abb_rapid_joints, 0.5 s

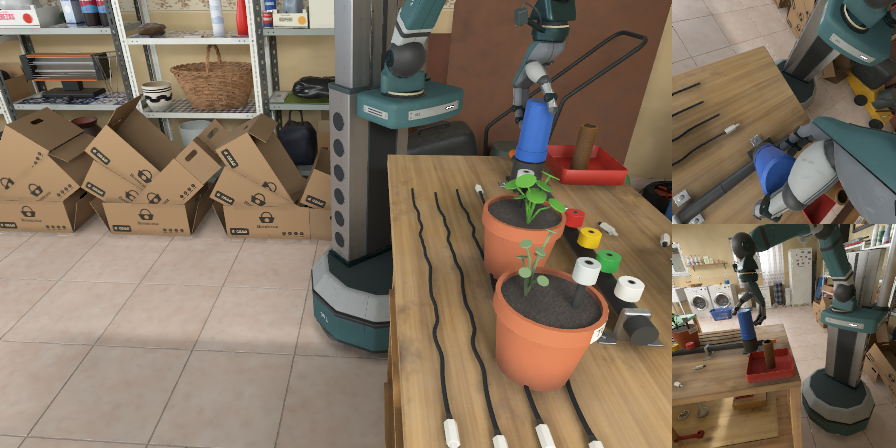R joints 14 26 82 72 -170, 603 -152 987, 55 -24 -80, -73 32 -61, 74, tips 15 -1 125, 21 88 125, 4 88 125. Torso joints 526. Base. Camera 1096 -966 1249, -72 49 -50, 57 82 -1
MoveAbsJ [13.6,26.2,82.0,71.5,-169.7], vmax, fine, tool0;
g_MoveTo 74.1;
Set_thumb [15.1,-0.7,124.7];
Set_index [21.1,88.5,125.3];
Set_middle [4.3,88.4,125.2];
Set_torso [525.6];
Set_base [0.0,0.0,0.0];

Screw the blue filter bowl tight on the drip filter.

g_MoveTo 53.8;
Set_thumb [15.0,5.2,125.6];
Set_index [21.1,80.5,125.3];
Set_middle [4.3,80.9,125.2];
Set_base [0.2,0.0,0.0];
